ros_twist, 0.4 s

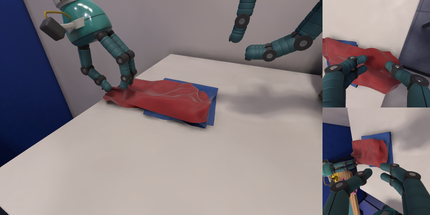R 459 29 141, 1 57 -82, 0 -82 -57, 15, tips 0 -17 145, 12 16 147, -12 16 146. L 414 257 45, 4 -35 -94, -13 93 -35, 36, tips 0 27 145, 12 -26 146, -12 -26 146. Base. Head 26 35. Camera 187 38 193, 73 36 -58, 44 -90 0

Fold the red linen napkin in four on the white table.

right_twist: {linear: {x: 0.000, y: 0.000, z: 0.000}, angular: {x: 0.00, y: 0.00, z: 0.00}}
right_gripper: {position: 0.015}
right_thumb: {thumb_x: 0.000, thumb_y: 0.000, thumb_z: 0.000}
right_index: {index_x: 0.000, index_y: 0.000, index_z: 0.000}
right_middle: {middle_x: 0.000, middle_y: 0.000, middle_z: 0.000}
left_twist: {linear: {x: 0.007, y: 0.003, z: 0.004}, angular: {x: 0.10, y: 0.04, z: 0.29}}
left_gripper: {position: 0.036}
left_thumb: {thumb_x: 0.000, thumb_y: 0.000, thumb_z: 0.000}
left_index: {index_x: 0.000, index_y: 0.000, index_z: 0.000}
left_middle: {middle_x: 0.000, middle_y: 0.000, middle_z: 0.000}
cmd_vel: {linear: {x: 0.000, y: 0.000}, angular: {z: 0.000}}
head: {pan: 0.00, tilt: 0.00}
